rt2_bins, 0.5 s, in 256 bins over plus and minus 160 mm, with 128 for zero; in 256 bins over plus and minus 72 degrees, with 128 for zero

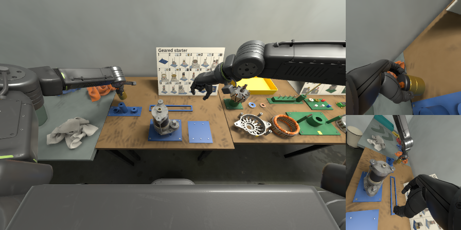R 451 -106 278, 0 1 -100, 58 82 0, 22, tips 13 15 104, 13 63 105, 6 36 62, -8 33 55, -18 32 50. L 635 318 117, -8 25 -96, -94 -33 -1, 39, tips 13 -14 104, 21 -65 105, 6 -66 105, -9 -34 48, -18 -35 43. Base. Head 0 56. Camera 126 1 620, 56 0 -83, 0 -100 0

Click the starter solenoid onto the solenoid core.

0 128 128 128 128 128 128 187 128 128 128 128 128 128 128 128 128 128 128 128 128 128 128 86 60 174 127 128 99 177 128 128 128 127 129 127 128 128 128 128 127 127 128 128 128 128 128 128 128 128
